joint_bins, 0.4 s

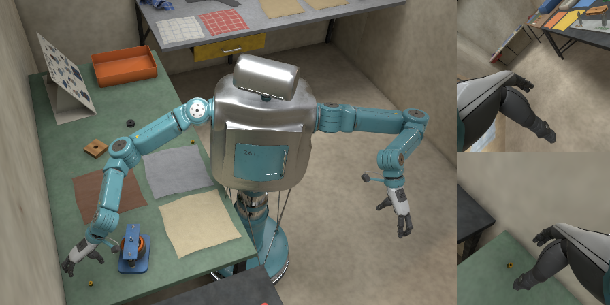R joints 54 62 -47 72 36 -75 70, 532 -592 124, 0 0 -100, 47 -88 0, 90, tips 15 -6 124, 21 99 125, 4 99 125. L joints 119 93 -101 131 64 -85 65, 400 430 282, 0 0 -100, -88 -47 0, 96, tips 15 12 123, 21 -106 124, 4 -106 125. Torso joints 344. Base. Camera 1261 -132 1512, -68 1 -73, -3 100 3

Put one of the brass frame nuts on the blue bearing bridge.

128 128 128 128 128 128 128 198 128 124 127 125 132 127 129 88 106 128 128 128 128 128 128 128 255 128 128 128 128 128 128 128 128 128 128 128 128 128
